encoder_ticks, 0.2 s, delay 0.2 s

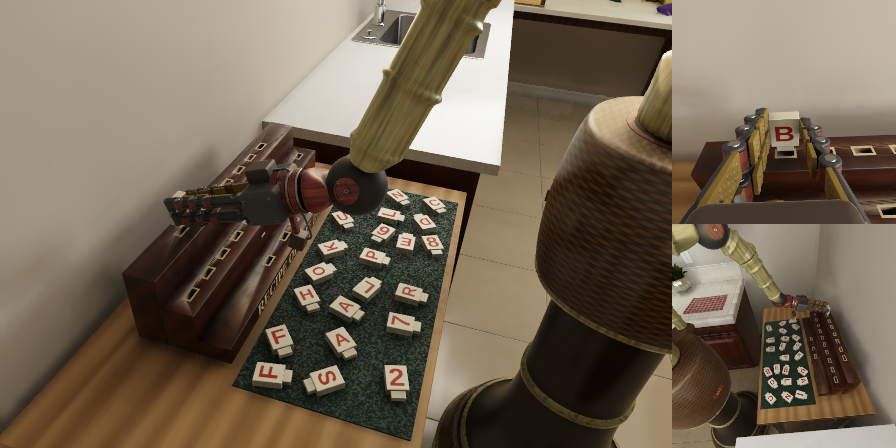R joints -55 41 41 73 45 -51 -18, 615 574 198, 89 31 -34, 33 -95 0, 33. Torso joints 412. Camera 76 970 645, 45 -67 -60, -81 -59 5
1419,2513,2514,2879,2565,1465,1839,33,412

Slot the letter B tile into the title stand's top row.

1419,2524,2515,2871,2562,1462,1844,23,412
